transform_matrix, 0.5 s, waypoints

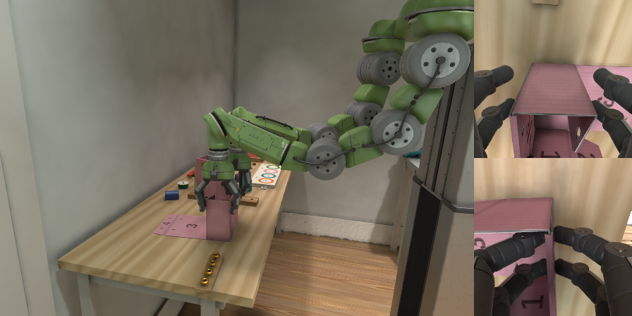R 546 -15 108, 0 0 -100, -100 0 0, 1, tips 19 -10 144, 18 6 143, -18 7 143, -18 -10 144. L 581 123 116, 0 0 -100, 100 3 0, 75, tips 18 46 146, 18 -45 147, -18 -44 147, -18 45 146. Base. Camera 403 958 487, 14 -96 -25, -99 -15 2
right matrix: 0.002 -1.000 -0.001 0.546 -1.000 -0.002 0.003 -0.015 -0.003 0.001 -1.000 0.108; gripper: 0.001; thumb: 0.019 -0.010 0.144; index: 0.018 0.006 0.143; middle: -0.018 0.007 0.143; ring: -0.018 -0.010 0.144
left matrix: -0.027 1.000 -0.003 0.581 1.000 0.027 -0.002 0.123 -0.002 -0.003 -1.000 0.116; gripper: 0.075; thumb: 0.018 0.046 0.146; index: 0.018 -0.045 0.147; middle: -0.018 -0.044 0.147; ring: -0.018 0.045 0.146
base: 0.000 0.000 0.000

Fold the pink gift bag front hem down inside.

right matrix: 0.002 -1.000 -0.001 0.547 -1.000 -0.002 0.004 -0.016 -0.004 0.001 -1.000 0.106; gripper: 0.000; thumb: 0.019 0.004 0.137; index: 0.018 -0.013 0.133; middle: -0.018 -0.014 0.132; ring: -0.018 0.014 0.131
left matrix: -0.024 1.000 0.000 0.581 1.000 0.024 0.000 0.138 0.000 0.000 -1.000 0.116; gripper: 0.105; thumb: 0.018 0.061 0.146; index: 0.018 -0.060 0.147; middle: -0.018 -0.060 0.147; ring: -0.018 0.059 0.147
